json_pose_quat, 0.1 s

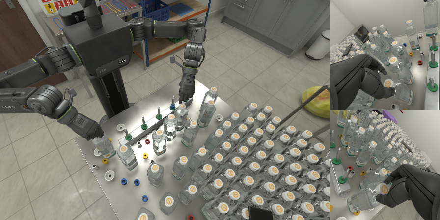R 460 -255 259, 0 0 -100, 87 50 0, 13, tips 13 22 104, 12 58 105, 5 38 53, -9 35 47, -18 35 42. L 524 120 249, -10 -10 -99, -75 67 0, 21, tips 13 -16 105, 13 -63 106, 5 -36 62, -8 -34 55, -18 -33 50. Base. Camera 831 -242 823, -43 38 -82, 64 77 3
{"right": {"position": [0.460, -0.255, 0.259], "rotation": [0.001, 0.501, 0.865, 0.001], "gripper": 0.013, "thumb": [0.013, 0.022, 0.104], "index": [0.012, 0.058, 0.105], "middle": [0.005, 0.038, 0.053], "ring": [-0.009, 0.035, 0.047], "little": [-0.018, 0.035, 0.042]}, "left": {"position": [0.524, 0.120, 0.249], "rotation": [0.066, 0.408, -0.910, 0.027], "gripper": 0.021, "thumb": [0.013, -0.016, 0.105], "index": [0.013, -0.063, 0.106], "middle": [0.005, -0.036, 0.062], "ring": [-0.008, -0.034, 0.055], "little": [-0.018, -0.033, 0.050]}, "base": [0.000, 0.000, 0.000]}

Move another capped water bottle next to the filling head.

{"right": {"position": [0.451, -0.246, 0.261], "rotation": [-0.001, 0.501, 0.866, 0.001], "gripper": 0.000, "thumb": [0.016, 0.054, 0.090], "index": [0.018, 0.027, 0.091], "ring": [-0.009, 0.036, 0.047], "little": [-0.018, 0.034, 0.043]}, "left": {"thumb": [0.012, -0.016, 0.105], "ring": [-0.008, -0.034, 0.054], "little": [-0.017, -0.033, 0.049]}}
